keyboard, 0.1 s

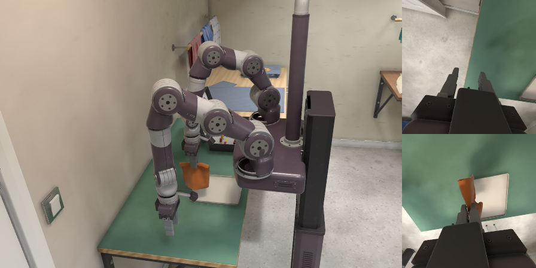R -77 848 1319, 0 100 3, 21 -3 98, 9. L -153 881 968, 1 100 0, 21 0 98, 48. Base. Camera 1040, -3 47 88, 100 6 0

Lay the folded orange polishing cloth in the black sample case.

R> d9 r6 w20 x4
